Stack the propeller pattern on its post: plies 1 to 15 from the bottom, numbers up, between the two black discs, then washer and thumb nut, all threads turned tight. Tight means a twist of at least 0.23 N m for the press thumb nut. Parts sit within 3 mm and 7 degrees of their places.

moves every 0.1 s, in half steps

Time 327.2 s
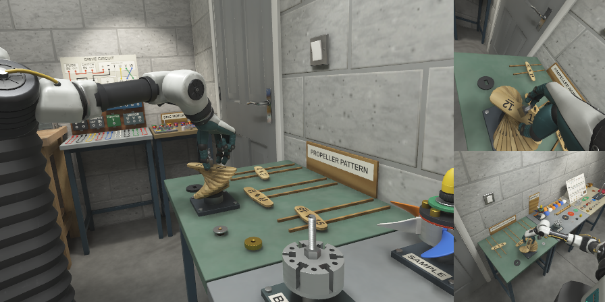C513 R491553436498600503558499581044t515517624i524576626m506576626r490541563l478540557e413504369

R567462511497526501500r500500502
R583480524496536500500r500500502
R583508535496538500500r500500502l500500501
R571540538496540500500
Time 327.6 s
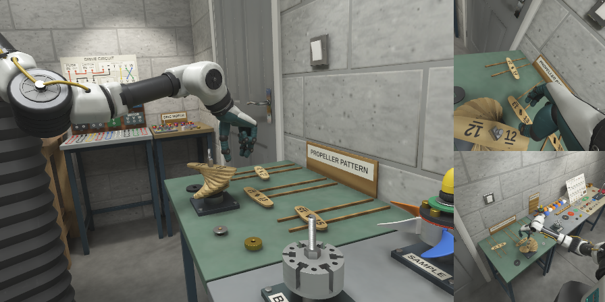C513 R506551441497600501575501566044t515517624i524576626m506576626r490541565l478540559e418507384

R554562536496538500500
R540580528496538498500l501499501
R532592518496538498500
R520590508496534498500
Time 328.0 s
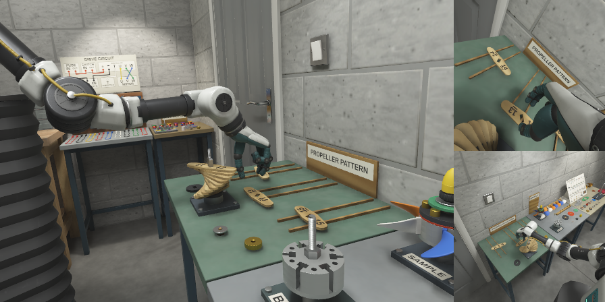C513 R515567445496600500589503545044t515517624i524576626m506576626r490541566l479539560e420510405

R512574503496528498500
R504546500496518498500
R499522497
R496504498
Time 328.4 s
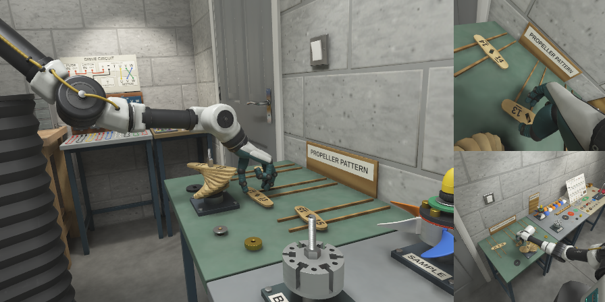C513 R516576445497600499594504535044t515517624i524576626m506576626r490541566l479539560e420509414

hold
hold
hold
hold
R497502501
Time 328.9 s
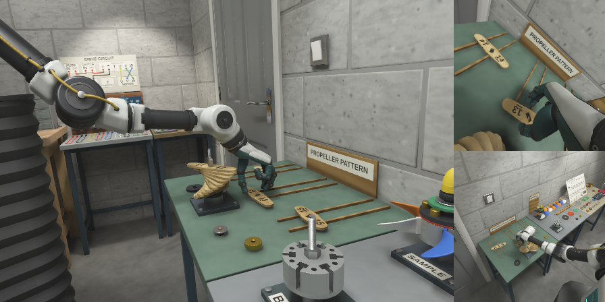C513 R516576445497600499593503535044t515517624i524576626m506576626r490541566l479539560e420509414

R497506501501500498500
R496510498
R496510498
R496510498
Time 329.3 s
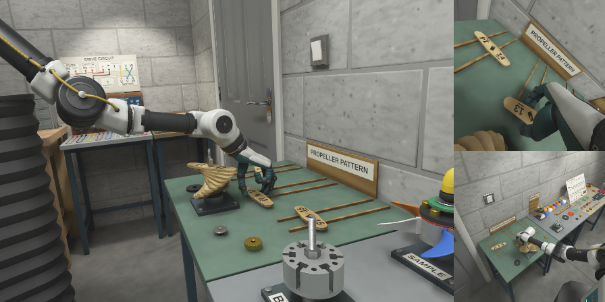C513 R516579445497600499593503535044t515517624i524576626m506576626r490541566l479539560e420509414

R497504501t500505500i500494500m500494500
R497500501
R497498501t500505500i500494500m500494500
Rt500504500i500494500m500494500
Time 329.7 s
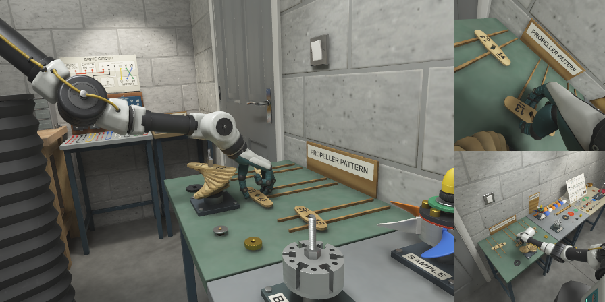C513 R516580445497600499593503535034t515521624i524570626m506571626r490541566l479539560e421509415

Rt500499500i500494500m500499500
Rt500501499i500498499m500498499
Rt501509498i499497499m500496498l500500499
Rt501518496i499495498m500493497r500500497l500500497
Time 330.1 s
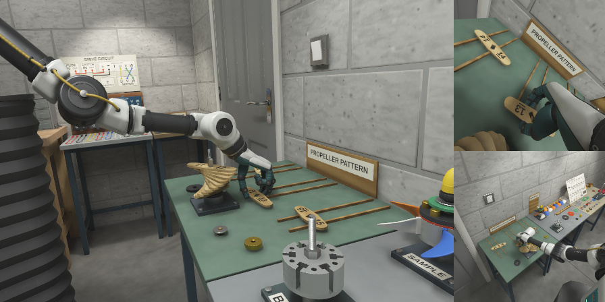C513 R516580445497600499593503535033t515521624i524567625m506569625r490541566l479539560e421509415

Rt502521495i499491498m499491497l501500497
Rr500500497
Rr500500497l501501497
R496494498
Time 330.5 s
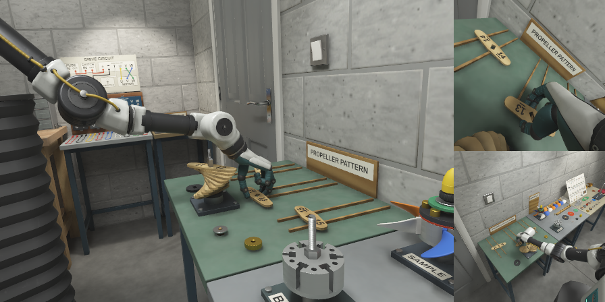C513 R516580445497600499593503535030t515523624i524567626m506569625r490541561l479540555e421509415

Rr500500497l500500498
Rr500500497l500500498
hold
Rt501518496r499501497l500501498
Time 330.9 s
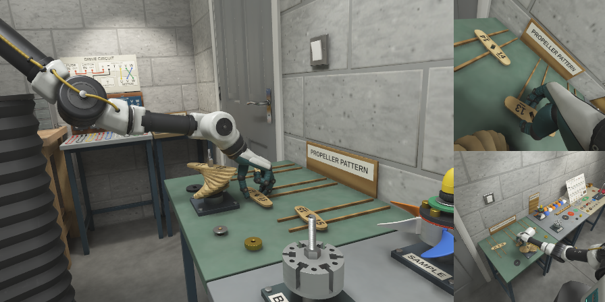C513 R516580445497600499593503535030t515523624i524567626m506569625r491540558l479540553e420509415

R496484500500498500500
R492464499500492500500
R484438498500482500500r500501499l500501499
R472414495500472500500
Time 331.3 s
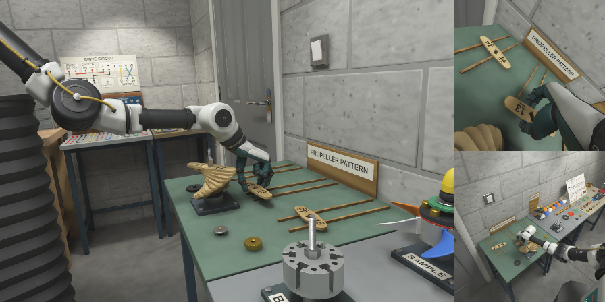C513 R514573445498600499591503542030t515523624i524567626m506569625r490542557l478541551e419510411

R463400495502464501500
R458398496502460501500
R456404497502460501500
R453406493502460501500
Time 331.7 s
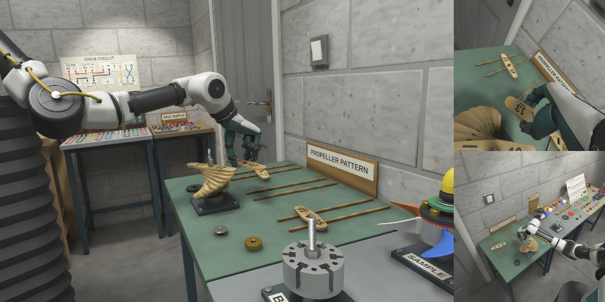C513 R507554444498600499577502564030t515523624i524567626m506569625r490542556l478541551e418510395

R447410491502460501500
R442416489502460501500
R432434487501460503500
R420456484501462503500
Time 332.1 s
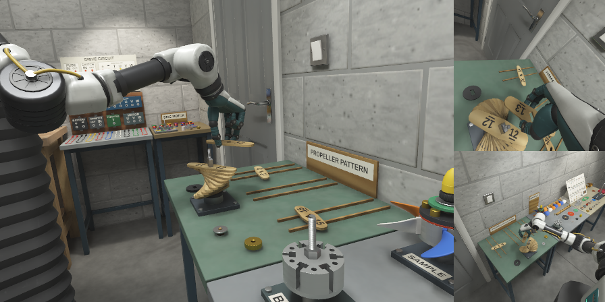C513 R496540441499600499558502582030t515523624i524567626m506569625r490542556l478541551e419504378

R419482486501464503500
R433502489501472503500
R455510494502482501500
R477508497502490501500
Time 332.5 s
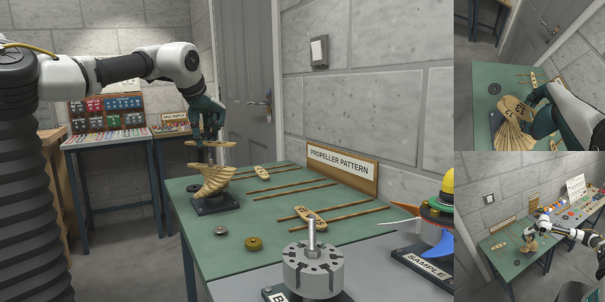C513 R485540439498600499544502590030t515523624i524567626m506569625r490542556l478541551e417496364

hold
hold
R499498502
hold
hold
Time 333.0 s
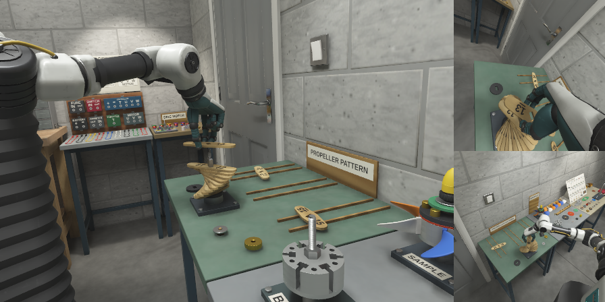C513 R484541439498600499542501591030t515523624i524567626m506569625r490542556l478541551e417496363

hold
hold
R499500502
Rt500518496i498490497m500491497r500501499
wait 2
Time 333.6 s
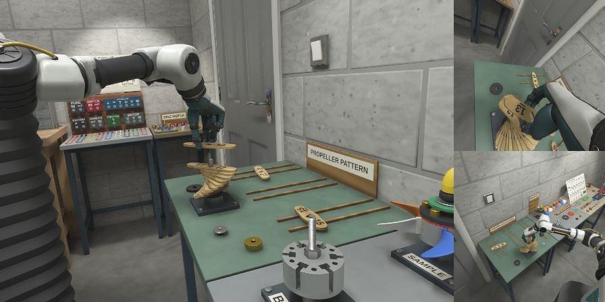C513 R484541439498600499542501591030t514522624i523567625m506569625r490543556l478541551e417496364

R497500501499500497500
R497506503500502496500
R497510503502502496500
R497514503
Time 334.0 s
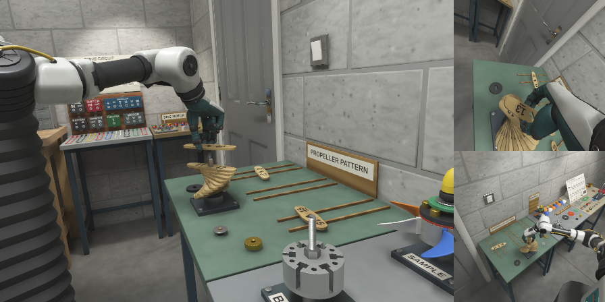C513 R484542439500600499543501590030t514522624i523567625m506569625r490543556l478541551e415497364

R499522502
R499532502
R499530502t502519495
R497522501
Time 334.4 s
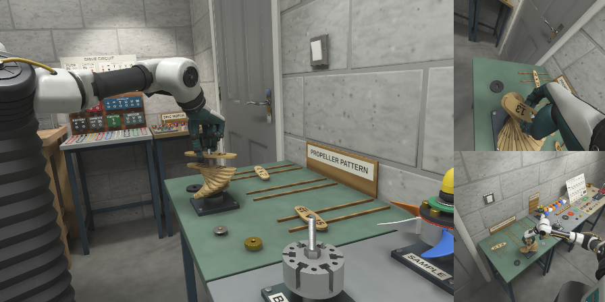C513 R484548439500600500543500590030t514522624i523567625m506569625r490543556l478541551e413501366

R497518501
R497518501
R497522501
R500520500t502514497i499493498m500493498
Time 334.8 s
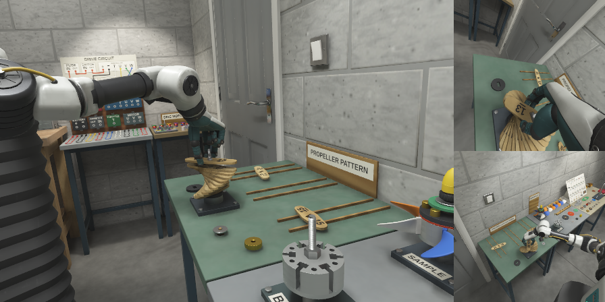C513 R484552439500600500543500590030t514523624i523567625m506569625r490543556l478541551e412504368

Rt501505499i500498499m500498499
Rt500499500i500501500m500501500
Rt500497500i500503500m500503500
Rt500495500i500505500m500505500
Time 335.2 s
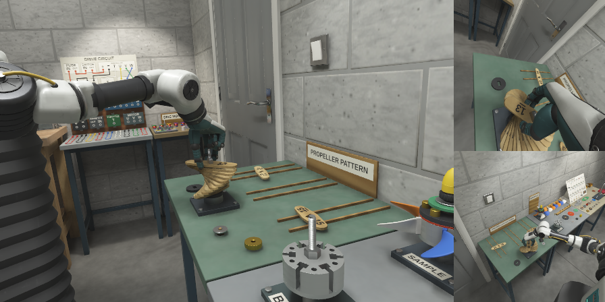C513 R484554439500600500543500590033t514521624i523568625m506570625r490543556l478541551e411504369

Rt500494500i500508500m500506500r500500503l500500503
Rt500498500i500508500r500499504l500499503
Ri500505500m500502500r500498507l501498506
R497488507500502500500t501501500i500501500r500499504
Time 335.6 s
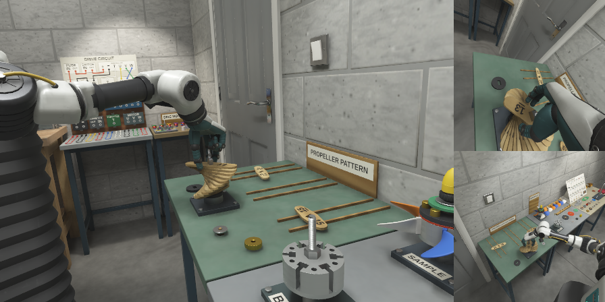C513 R484554439500600500543500590045t514517624i523577625m506576625r490541560l478540555e411504369

R500472515500506500500i500499500r500501504l500500503
R503462534500516500500r500500502l500500502
R504468558500526500500r500500502l500500502
R507482577500534500500
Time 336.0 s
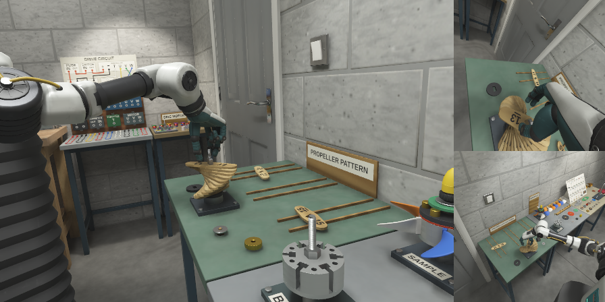C513 R484550443500600500549500587044t515517624i523577625m506576625r490541564l478540558e411508374

R508498579498536499500r500499501
R511510578498538499500r500499501
R510520576500538500500
R511526572500538500500r500500501
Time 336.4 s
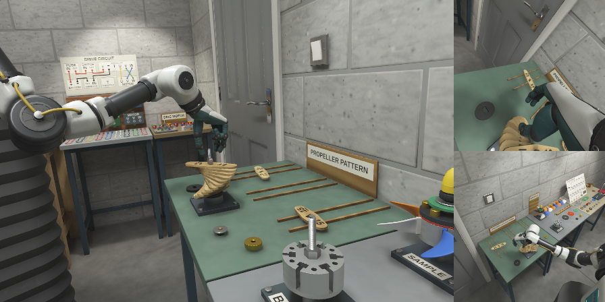C513 R487551460499600500571500570044t515517624i523577625m506576625r490540565l479540559e406519398

R510532569498536499500
R509532567499532497500
R508530558499526497500
R507520540499518497500
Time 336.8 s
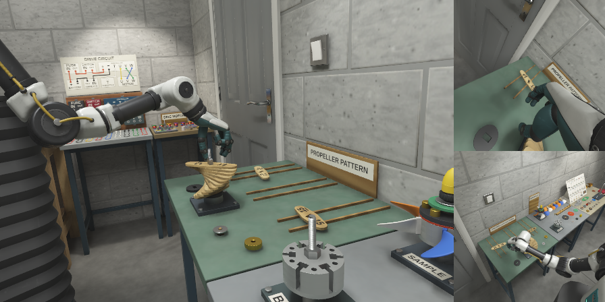C513 R489557471499600500584501555044t515517624i523577625m506576625r490541566l479540559e402521418

R502508520
hold
hold
hold
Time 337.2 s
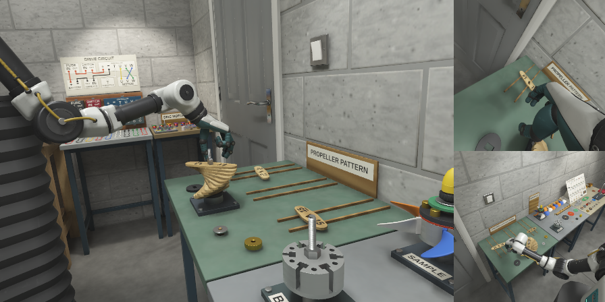C513 R490559475500600500587500550044t515517624i523577625m506576625r490541566l479540559e401520421

hold
hold
B502497500
B509488500
B518476500
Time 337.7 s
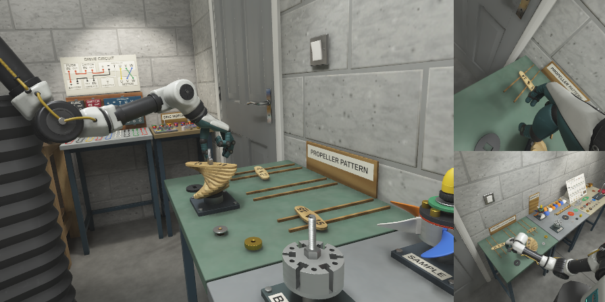C513 R490558475501600499587500550044t515517624i523577625m506576625r490541566l479540559e403520421

B527465501
B533456501
B537452501
B537452501
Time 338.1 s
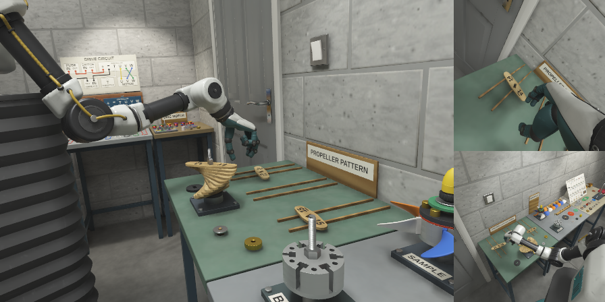C513 R512559472500600499587500550044t515517624i523577625m506576625r490541566l479540559e424520418

B533458501
B526466501
B516478500
B507491500
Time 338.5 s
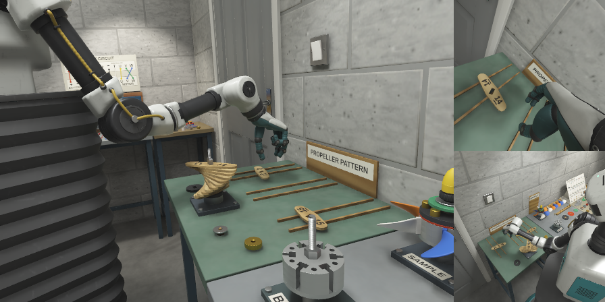C513 R531559469500600499586500550044t515517624i523577625m506576625r490541566l479540559e442520415

hold
hold
hold
hold
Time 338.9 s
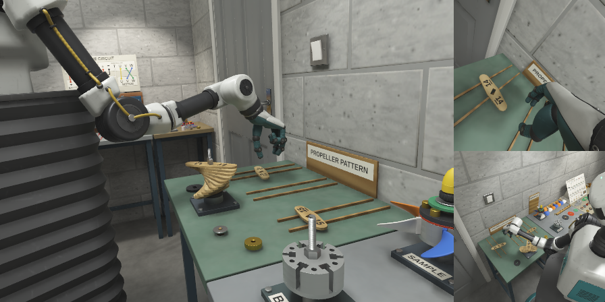C513 R529558470501600499586500550044t515517624i523577625m506576625r490541566l479540559e442520415

hold
hold
hold
hold
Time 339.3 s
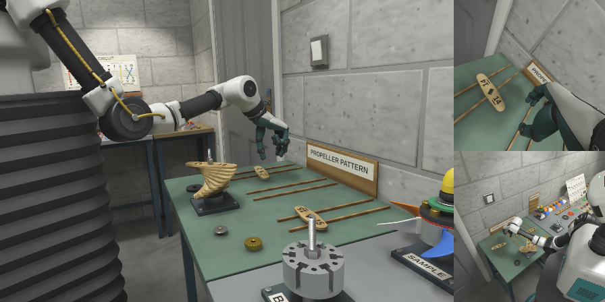C513 R531559469500600500587500550044t515517624i523577625m506576625r490541566l479540559e443520415

hold
hold
R494508515500508500500m500499500
R491520531500516500500t500506500i500498500m500497499r500500499
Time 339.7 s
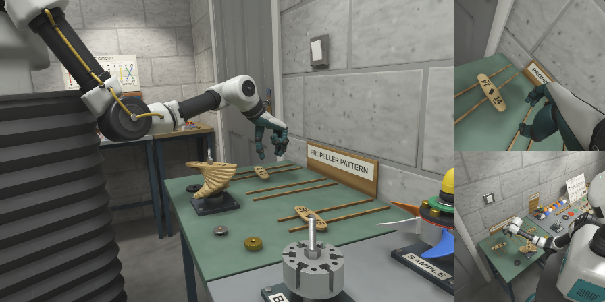C513 R531559470500600499587500549044t515517624i523577625m506576625r490541566l479540559e442520416

R486536548500528500500t500501500i500501500m500499500r499500500
R488542556500534500500t500507499i500497500m500497499r500500499
R485550563500538500500t500498500i500499500m500501500r500500501
R484550565501538498500
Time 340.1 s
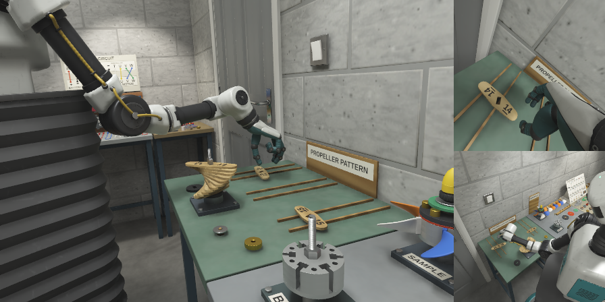C513 R529566479499600500594501533038t515522624i523575625m506574625r490540565l479540559e439518428

R483544556501532498500
R486536544501524498500
R489520526500514500500
R494508510
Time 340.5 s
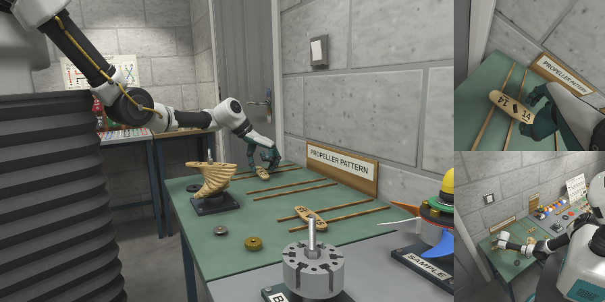C513 R526575489500600500599500514041t515519624i523575625m506575625r490540566l479540559e439514438

hold
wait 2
R497496501
hold
R497498501
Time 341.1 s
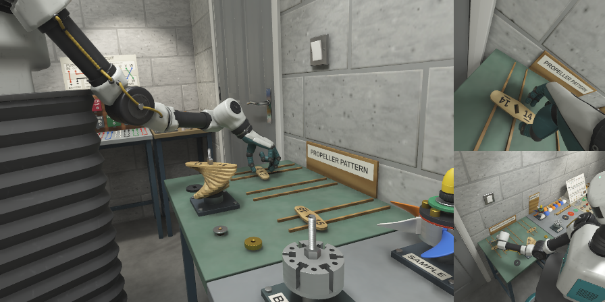C513 R526576490500600500599500512041t515519624i523575625m506575625r490540566l479540559e439514438

R499504497501500498500
R501510498
R501512498
R500508500
